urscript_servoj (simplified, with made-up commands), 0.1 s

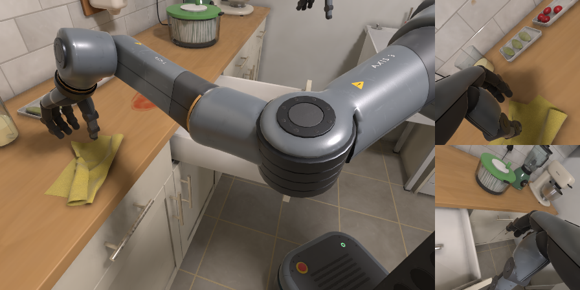R joints 84 45 -54 101 -119 95 -112, 530 17 393, 0 0 -100, 100 0 0, 96, tips 17 -13 122, 29 106 124, 6 107 125, -18 107 121. L joints -22 72 25 86 59 -58 27, 418 738 222, 0 -1 -100, -77 -64 1, 45, tips 17 -16 124, 26 -77 125, 6 -78 124, -15 -77 121. Torso joints 670. Camera -120 679 570, 68 -36 -64, -44 -90 3
right: servoj([1.4713, 0.7833, -0.9376, 1.7701, -2.0729, 1.6599, -1.9613])
right: rq_move(0)
right: set_thumb([0.017, -0.013, 0.122])
right: set_index([0.029, 0.106, 0.124])
right: set_middle([0.006, 0.107, 0.125])
right: set_ring([-0.018, 0.107, 0.121])
left: servoj([-0.3845, 1.2508, 0.4337, 1.5089, 1.0258, -1.0140, 0.4677])
left: rq_move(135)
left: set_thumb([0.017, -0.016, 0.124])
left: set_index([0.026, -0.077, 0.125])
left: set_middle([0.006, -0.078, 0.124])
left: set_ring([-0.015, -0.077, 0.121])
set_torso([0.670])

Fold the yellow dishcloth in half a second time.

left: servoj([-0.3226, 1.2610, 0.3588, 1.4750, 0.9358, -1.0452, 0.6389])
left: rq_move(144)
left: set_thumb([0.017, -0.019, 0.124])
left: set_index([0.026, -0.074, 0.125])
left: set_middle([0.006, -0.076, 0.124])
left: set_ring([-0.016, -0.076, 0.121])
